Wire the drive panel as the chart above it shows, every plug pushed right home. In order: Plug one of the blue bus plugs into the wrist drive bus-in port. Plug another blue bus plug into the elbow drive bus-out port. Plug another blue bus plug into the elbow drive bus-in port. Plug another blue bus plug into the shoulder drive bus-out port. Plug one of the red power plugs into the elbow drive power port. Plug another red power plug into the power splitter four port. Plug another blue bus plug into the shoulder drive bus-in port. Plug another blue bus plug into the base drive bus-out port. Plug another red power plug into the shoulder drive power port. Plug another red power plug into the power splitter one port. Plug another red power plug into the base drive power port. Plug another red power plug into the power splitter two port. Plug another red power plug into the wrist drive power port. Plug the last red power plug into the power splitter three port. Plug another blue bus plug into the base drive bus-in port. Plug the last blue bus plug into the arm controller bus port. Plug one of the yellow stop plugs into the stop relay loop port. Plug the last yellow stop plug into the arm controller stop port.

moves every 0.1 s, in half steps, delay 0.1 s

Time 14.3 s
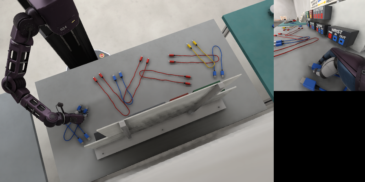C572 R422796318527578557590500457003t514527604i513550605m505536556r492534550l482534545e342747346

R502426463499536498500t500512496i502488496r500500498
R501440450500548500500m500500498r500501498l500501498e466452490
R501454441500554500500m500501498
R503472445500550500500
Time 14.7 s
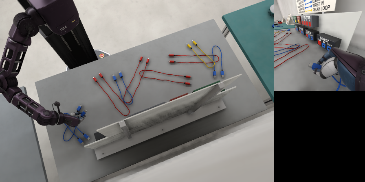C572 R423783308543578546574500433004t513527604i513550606m506537553r492534548l482534543e335737343

R503482453499546498500t501513496m500501499r499501499
R502490465500540500500t501512496
R500494473500536500500
R502496481500530500500r500501500
